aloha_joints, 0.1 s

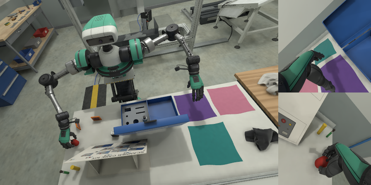R joints 80 74 -88 104 -128 55 -124, 538 -363 909, 0 -1 -100, 98 -22 0, 37, tips 15 21 124, 21 74 126, 4 73 126, -12 73 122, -27 76 109. L joints 62 113 -60 109 102 -48 -1, 401 518 1047, 0 0 -100, -100 0 0, 96, tips 15 12 123, 21 -106 124, 4 -106 125, -13 -107 122, -28 -104 102. Torso joints 280. Base. Camera 894 201 1781, -62 -4 -78, 12 98 -14
[1.088, 1.968, -1.045, 1.908, 1.772, -0.843, -0.011, 1.00, 0.015, 0.012, 0.123, 0.021, -0.106, 0.124, 0.004, -0.106, 0.125, -0.013, -0.107, 0.122, -0.028, -0.104, 0.102, 1.393, 1.284, -1.539, 1.813, -2.242, 0.953, -2.163, 0.39, 0.015, 0.021, 0.124, 0.021, 0.074, 0.126, 0.004, 0.073, 0.126, -0.012, 0.073, 0.122, -0.027, 0.076, 0.109, 0.280, 0.000, 0.000, 0.000]

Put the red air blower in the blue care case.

[1.088, 1.967, -1.045, 1.908, 1.772, -0.843, -0.011, 1.00, 0.015, 0.012, 0.123, 0.021, -0.106, 0.124, 0.004, -0.106, 0.125, -0.013, -0.107, 0.122, -0.028, -0.104, 0.102, 1.394, 1.284, -1.540, 1.813, -2.242, 0.953, -2.163, 0.32, 0.016, 0.028, 0.123, 0.021, 0.070, 0.125, 0.004, 0.071, 0.125, -0.012, 0.068, 0.122, -0.027, 0.071, 0.109, 0.280, 0.000, 0.000, 0.000]
